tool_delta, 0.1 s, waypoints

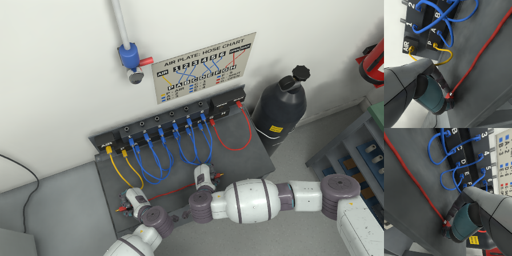R 124 1279 341, 54 81 24, -34 -5 94, 7, tips 21 39 153, 24 77 155, 8 54 93. L -232 1279 214, -57 81 -16, 33 5 -94, 7, tips 21 -39 153, 23 -77 155, 8 -55 93. Base. Camera 2059, 2 92 40, 100 -2 0

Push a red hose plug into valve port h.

R499500499500500500493t500506500i500494500m500500500 L500500499499500499493t500495500i501505500m500500500 B500500500
